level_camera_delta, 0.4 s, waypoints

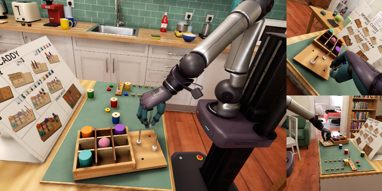R 58 384 450, -2 100 0, -97 -2 -26, 6, tips 15 33 124, 24 55 126, 6 55 125, -10 43 56, -22 42 51. Base. Camera 1310, 5 52 85, 100 -10 0

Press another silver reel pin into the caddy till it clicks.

R506516486500495501494t501511497i499493498m500497499r500500500l501499500 B500500500
